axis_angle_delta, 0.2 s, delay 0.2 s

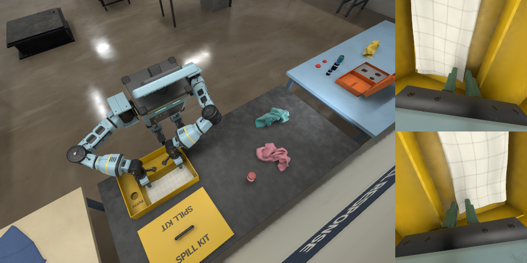R 431 -337 834, 23 -1 -97, 97 -1 23, 19. L 428 -106 831, 24 0 -97, -97 0 -24, 19. Base. Camera 903 -181 1973, -48 24 -85, 53 85 -6

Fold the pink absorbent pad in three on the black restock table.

right position: 0.1 0.0 6.8; rotation: 0.17 0.98 -0.03 1.3; gripper: 2.6
left position: 0.1 0.0 6.8; rotation: 0.14 0.99 0.02 1.3; gripper: 2.6
base: 0.0 0.0 0.0
